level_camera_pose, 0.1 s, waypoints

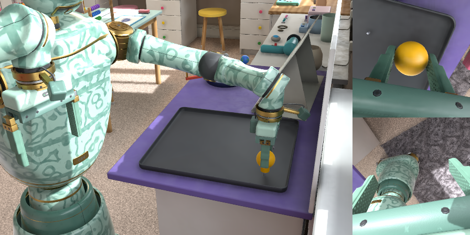R -250 376 633, 0 100 0, -60 0 -80, 110. L 210 608 902, -1 100 -1, -34 -1 -94, 47. Base. Camera 671, -2 47 88, 100 5 0
R437594408500600500440500420110 L552652476499600499466499406047 B500500500

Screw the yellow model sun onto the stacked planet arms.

L552631479499600499479499402038
